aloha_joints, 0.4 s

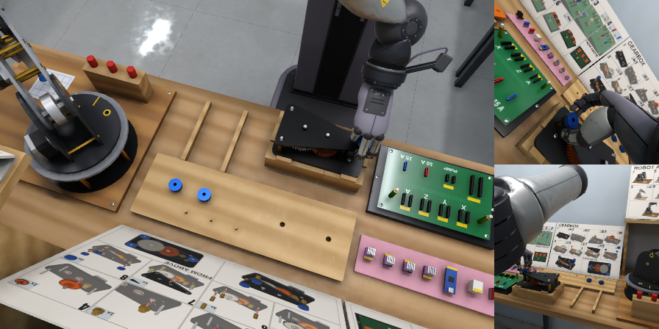R joints 113 10 57 110 -119 -62 110, 463 78 97, 0 0 -100, 100 3 0, 31, tips 10 17 104, 21 61 105, 5 62 105, -8 35 48. Torso joints 728. Base. Camera 809 -19 661, -39 -14 -91, -31 95 -2
[1.964, 0.175, 0.990, 1.918, -2.071, -1.086, 1.918, 0.39, 0.010, 0.017, 0.104, 0.021, 0.061, 0.105, 0.005, 0.062, 0.105, -0.008, 0.035, 0.048, 0.728, 0.000, 0.000, 0.000]

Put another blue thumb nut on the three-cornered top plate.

[1.973, 0.181, 0.994, 1.925, -2.063, -1.087, 1.913, 0.43, 0.012, 0.015, 0.104, 0.020, 0.063, 0.105, 0.005, 0.062, 0.105, -0.008, 0.034, 0.055, 0.728, 0.000, 0.000, 0.000]
